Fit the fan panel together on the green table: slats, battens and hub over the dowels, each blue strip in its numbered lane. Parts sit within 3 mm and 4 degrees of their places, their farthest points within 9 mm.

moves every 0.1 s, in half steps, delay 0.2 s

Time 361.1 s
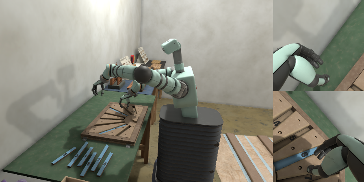C519 R483644575500600500403500523026t513520605i518558605m503559605e513602645 L441612549500600499593500463026t513480604i518442605m503441605e512559486

B495552499
B494557499
B493561500
B493564500
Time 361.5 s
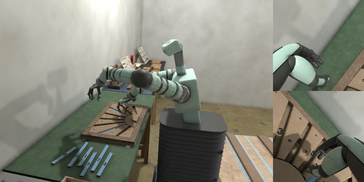C519 R481644550500600500403500523026t513520605i518558605m503559605e511602619 L439612525500600499593500463026t513480604i518442605m503441605e509559460

B493566500
B492568500
B492569500
B493569499
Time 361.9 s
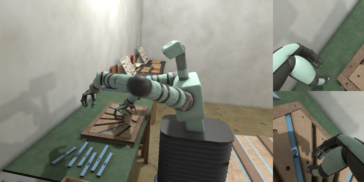C519 R478644524500600500403500523026t513520605i518558605m503559605e509602597 L437612499500600500593500463026t513480604i518442605m503441605e507559438

B493568499
B492566500
B493563500
B494560500
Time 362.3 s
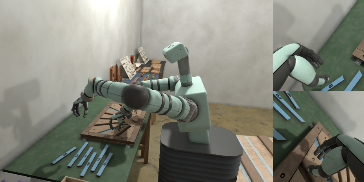C519 R475644493500600500403500523026t513520605i518558605m503559605e506602566 L434612468500600500593500463026t513480604i518442605m503441605e504559407

B494556500
B494551500
B495545499
B496538499
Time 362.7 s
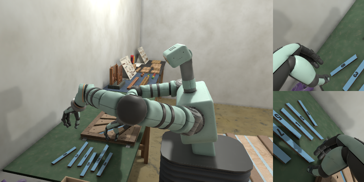C519 R473644467500600500403500523026t513520605i518558605m503559605e504602540 L431612442500600500593500463026t513480604i518442605m503441605e502559380

B496532500
B497525500
B498518500
B499510500
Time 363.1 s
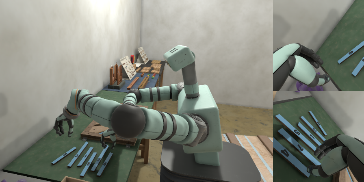C519 R472644450500600500403500524026t513520605i518558605m503559605e502602520 L430612425500600500593500463026t513480604i518442605m503441605e500559360

hold
hold
hold
hold
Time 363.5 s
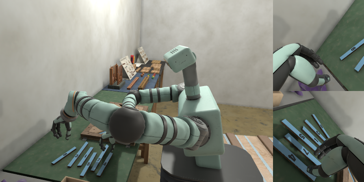C519 R471644447500600500403500524026t513520605i518558605m503559605e502602517 L429612422500600500593500463026t513480604i518442605m503441605e499559358

hold
R502532496
R500562498
R500556500
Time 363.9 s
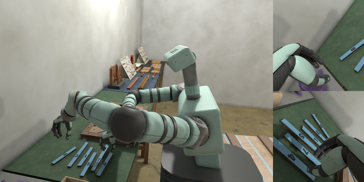C519 R471645447500600500403500524026t513520605i518558605m503559605e502602517 L429612422500600500593500463026t513480604i518442605m503441605e500559357

R502538502t500503500i500498500m500497500
R504526502t500506500i500496500m500495500
R502516502i500496500m500495500
R502508502500498500500t500505500i500496500m500495500
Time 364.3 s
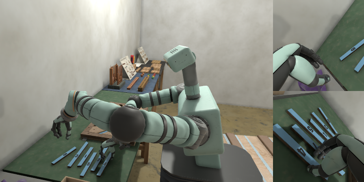C519 R471657447500600500403500524023t513521605i518558605m503557605e503610516 L429612423500600500593500463026t513480604i518442605m503441605e500559358

Rt500504500i500496500m500496500
R502498502t500502499i500499500m500499499
Rt501507498i500497499m500498499
Rt501512496i500494498m500497498
R502496502t501514495m500496498
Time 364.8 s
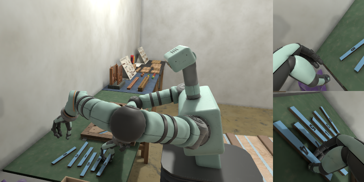C519 R471659447500600500403500523015t513525605i518553605m503553606e504612516 L430612422500600500593500463026t513480604i518442605m503441605e500559358

R502484502i499493498m500495498
R502468502t501512496
R503446508500498500500i499492497
R502430518500492500500
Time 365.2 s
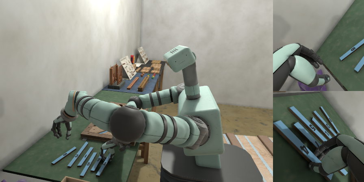C519 R471657447500600500403500523013t513528604i518553605m503553605e503610516 L429612423500600500593500463026t513480604i518442605m503441605e500559358

R494434545502478500500
R488446573504464500500
R490468585504458500500
R489488583504458500500
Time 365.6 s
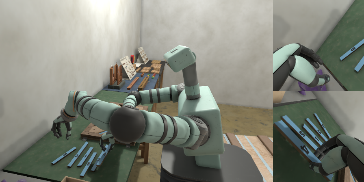C519 R470646452500600501401500515013t513528604i517553605m503553605e502604523 L429612422500600500593500463026t513480604i518442605m503441605e500559358

R489496579506460501500
R491496577506460501500
R491496575504460502500
R491498575504462502500e546520568
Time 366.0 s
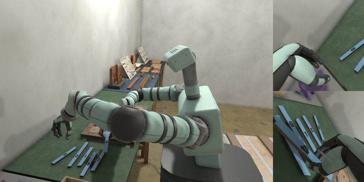C519 R467642470499600504401500483013t513528604i517553605m503553605e509607545 L429612423500600500593500463026t513480604i518442605m503441605e500559357

R490498573504464502500
R490498573504464502500
R490498571504462502500t500511497
R490498571504462502500
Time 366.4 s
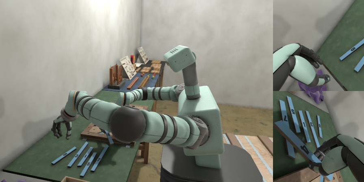C519 R465642487496600506411499455013t513528604i517553605m503553605e519611561 L429612423500600500593500463026t513480604i518442605m503441605e500559357

R490498571504464502500
R490498571504464504500
R490496571504464504500
R492498573502464504500
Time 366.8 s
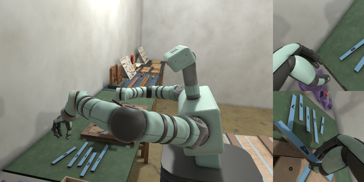C519 R462642503493599507427500432013t512527604i517553605m503552605e529610571 L429612423500600500593500463026t513480604i518442605m503441605e500559357

R492498571502464504500
R490496571504462504500
R490496573504462504500
R490498573502462504500
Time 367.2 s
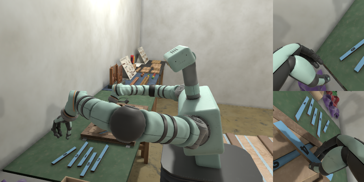C519 R460642519488599506449499414013t512527604i517553605m503552605e535610576 L429612423500600500593500463026t513480604i518442605m503441605e500559357

R489500577502460504500
R489504579503460506500
R492512569503464506500
R495516553502472504500
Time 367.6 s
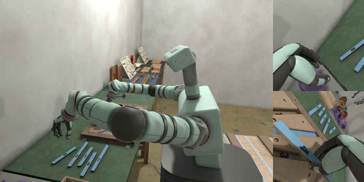C519 R457642536484599504476500403013t512527604i517553605m503552605e536610577 L429612423500600500593500463026t513480604i518442605m503441605e500559357

R497510528502484502500
Rt500512496
hold
R504496498
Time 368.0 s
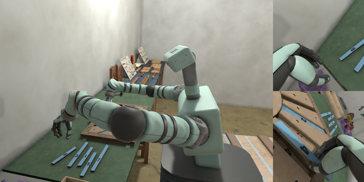C519 R455645548480598500497499400013t512527604i517552605m503552605e533610575 L429612423500600499593500463026t513480604i518442605m503441605e500559357

hold
R506496499502498500500
R508496499502496500500
hold
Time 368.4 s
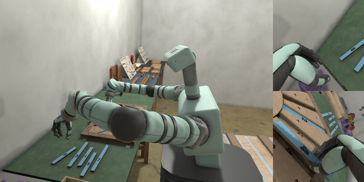C519 R455645548480598501497500400013t512527604i517552605m503552605e533610575 L430612423500600500593500463026t513480604i518442605m503441605e500559357

R504498500
R504502500
R506508499
R506512499
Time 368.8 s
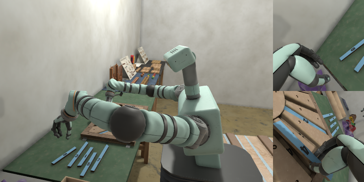C519 R456645548480598501499501400013t512527604i517552605m503552605e534610575 L429612423500600499593500463026t513480604i518442605m503441605e500559357

R508514499500498500500
R510516499
R510516499
R510512499
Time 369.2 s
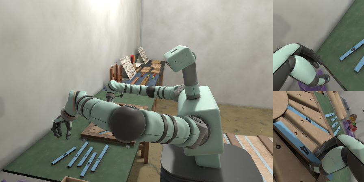C519 R457648548481598501500501400013t512527604i517552605m503552605e535612575 L429612423500600499593500463026t513480604i518442605m503441605e500559357

R510506499
R508502499
hold
hold
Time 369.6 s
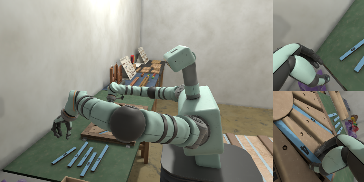C519 R458652548480598501500501400013t512527604i517552605m503553605e536614576 L429612423500600499593500463026t513480604i518442605m503441605e500559357

R502496500
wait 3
Rt501507498i500496499m500497499
R504498500t500501500i500499500m500499500
Rt500499500i500501500m500501500
Rt500499500i500502500m500502500
Rt500499500i500503500m500503500
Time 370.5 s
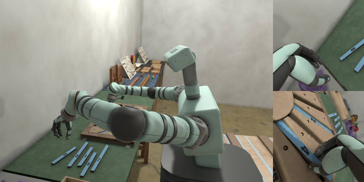C519 R459652548481598501500501400014t511526604i517553605m503553605e536614576 L429612423500600500593500463026t513480604i518442605m503441605e500559357

Rt500498500i500503500m500503500
Rt500498500i500504501
hold
Ri500504501m500501500
hold
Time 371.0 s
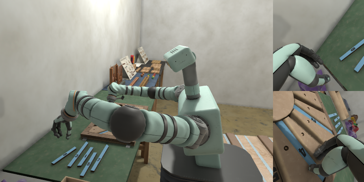C519 R459652548481598501500501400019t511524604i517555604m503556605e537614576 L430612423500600499593500463026t513480604i518442605m503441605e500559357

hold
Ri500503500
Ri500503500
Ri500503500
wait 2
R502474482500510498500
R500452458500520498500t500499500i500502500m500501500
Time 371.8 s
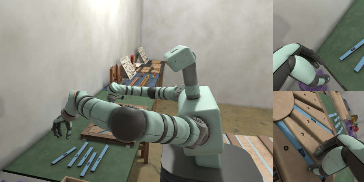C519 R459652548481598501500501400022t511523604i517558604m503557605e536614576 L429612423500600499593500463026t513480604i518442605m503441605e500559357

R496458432500532498500t501498500i501500500
R494476412500542496500i501499501
R494488408497544494500t501498500
R496494410498544496500t501499500
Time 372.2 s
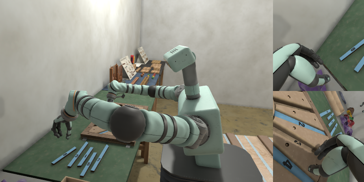C519 R458645539483598504485501401024t511522604i517559605m503558605e537611577 L430612423500600499593500463026t513480604i518442605m503441605e500559357

R496496414498540496500
R495496420496538496500
R495496422496538498500
R497498424496538498500
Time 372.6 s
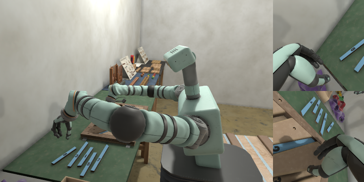C519 R457644519488599508454502411025t512521604i518558606m503558605e532611574 L429612423500600499593500463026t513480604i518442605m503441605e500559357

R497498424496538498500
R497496422496538498500
R495496420496540496500
R497496418496540496500
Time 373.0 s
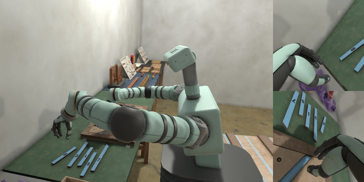C519 R455644500493599508428501431025t512521604i518558606m503558605e523610565 L429612423500600499593500463026t513480604i518442605m503441605e500559357

R497498416496542498500
R496498412496544498500
R496496408494546499500
R495496404494548501500
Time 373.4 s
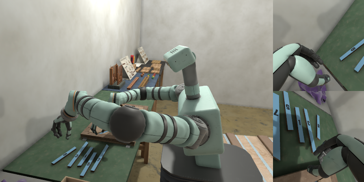C519 R454644484497600507412501453025t512521604i518558606m503558605e514609555 L429612423500600499593500463026t513480604i518442605m503441605e500559357

R495498396494552501500
R494500392494554501500
R496508408494546503500
R500516432494534503500
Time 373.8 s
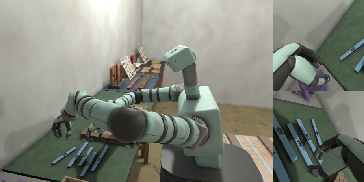C519 R452645462501600504401501489025t512521604i518558606m503558605e504607532 L429612423500600499593500463026t513480604i518442605m503441605e500559357

R501512466496520500500
hold
hold
hold
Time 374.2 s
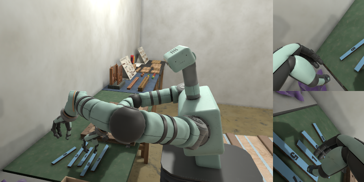C519 R451648446501600501401501515025t512521604i518558606m503558605e503607512 L429612422500600500593500463026t513480604i518442605m503441605e500559358

hold
hold
R504518502
R504540502498500502500
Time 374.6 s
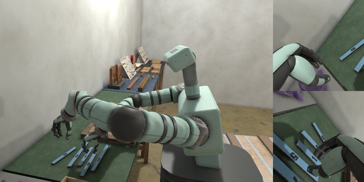C519 R451648446501600500401500516025t512521604i518558606m503558605e503607512 L429612423500600500593500463026t513480604i518442605m503441605e500559358

R502542502
R502534502t500503500i500496500m500497500
R504524500t500505500i500494500m500495500
R504516500i500494500
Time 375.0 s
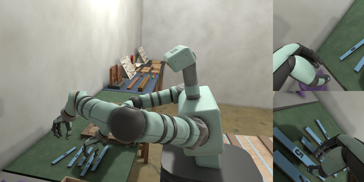C519 R451655446500600500401500516025t512521604i518558606m503558605e504611512 L429612423500600500593500463026t513480604i518442605m503441605e500559358

R502506502t500504500i500495500m500495500
Rt500501500i500498500m501499500
Rt501506498i500495498m501499499
R502498502t501511497i500493497m500498499
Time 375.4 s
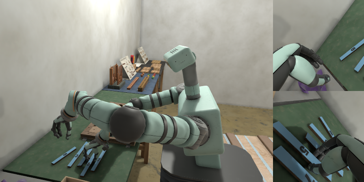C519 R451659446500600500401500516015t512524605i518552606m503552605e504613512 L430612422500600500593500463026t513480604i518442605m503441605e500559358

R502486502t501514496i500492497m500497499
R502468502t501513496
R505446508500498500500i499491497m500496498
R506432520502494500500
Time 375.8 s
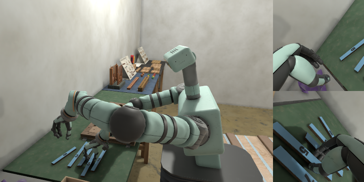C519 R451657446500600500401500516013t512526604i518551605m503552605e504612512 L429612422500600500593500463026t513480604i518442605m503441605e500559358

R507434554504484500500t502512496
R508444586504472500500
R508466608504466500500
R508488618506464499500
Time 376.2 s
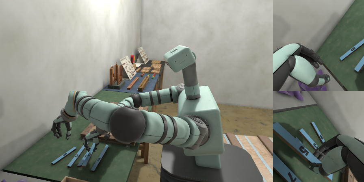C519 R451646452500600501400499509013t512526604i518551605m503552604e503607519 L429612422500600500593500463026t513480604i518442605m503441605e500559358

R510498618506462499500
R510498618506462499500
R510498616506462499500
R510498614506464501500
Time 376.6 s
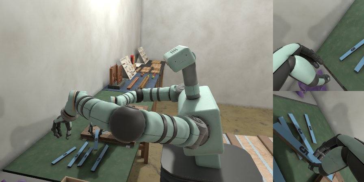C519 R453642476498600505402499482013t513526604i518551605m503552604e509608546 L429612423500600500593500463026t513480604i518442605m503441605e500559357

R510498608504466502500
R509498602504466502500
R507496598504468502500
R506496594504470502500
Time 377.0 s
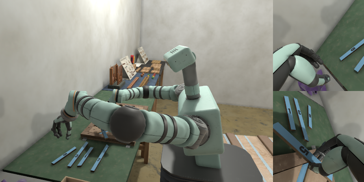C519 R455642501496600508410499455013t513526604i518551605m503552604e523609566 L429612423500600500593500463026t513480604i518442605m503441605e500559357

R508498590504472502500
R510498587504472504500
R508498588504472504500
R508498588504472502500
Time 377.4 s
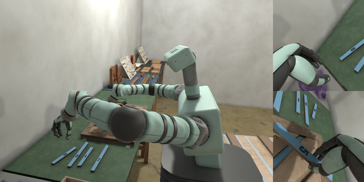C519 R456642522492599509423499436013t513526604i518551605m503552604e535607577 L429612423500600500593500463026t513480604i518442605m503441605e500559357

R508498588504470504500
R508498588504470504500
R508500594504470504500
R508504594504468504500
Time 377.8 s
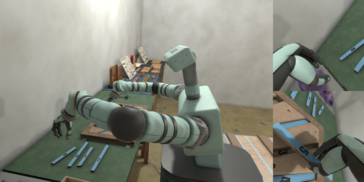C519 R458642542487599509439499420013t513526604i518551605m503552604e544607582 L429612423500600500593500463026t513480604i518442605m503441605e500559357

R507510578502474504500
R507516558502480502500
R505512532502488502500
hold
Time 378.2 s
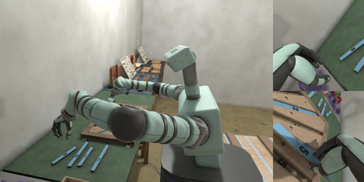C519 R459644563482598507460499408013t513526604i518551605m503552604e546608583 L429612423500600499593500463026t513480604i518442605m503441605e500559357

hold
hold
hold
hold
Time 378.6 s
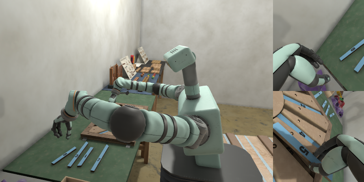C519 R459645566481598507463499407013t513526604i518551605m503552604e546609583 L430612423500600499593500463026t513480604i518442605m503441605e500559357

R502496498
hold
R502496498
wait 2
R504500498500502496500
R506506495499502492500
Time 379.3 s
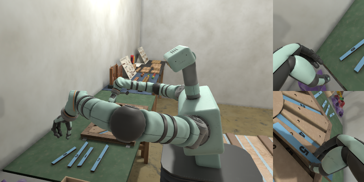C519 R459645566481598507463500407013t513526604i518551605m503552604e546608583 L430612423500600499593500463026t513480604i518442605m503441605e500559357

R506510495
R508514497
R510516497
R510516495
